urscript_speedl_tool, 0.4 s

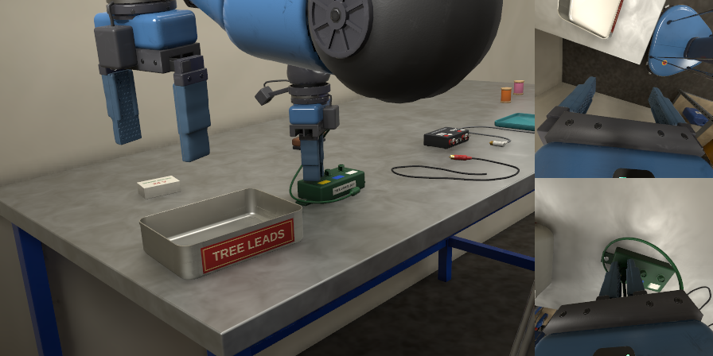R 61 293 980, 0 100 -1, 32 0 95, 15. L -117 127 576, 0 100 8, 76 5 -65, 94. Base. Camera 340, -2 29 96, 100 6 0

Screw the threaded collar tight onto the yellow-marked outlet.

speedl(in_tool([0.000, 0.000, 0.000, 0.00, 0.01, 0.04]), a=5) # right
rq_move(187) # right
speedl(in_tool([0.000, 0.000, 0.000, 0.00, 0.00, 0.00]), a=5) # left
rq_move(0) # left
set_base([0.000, 0.000, 0.000])
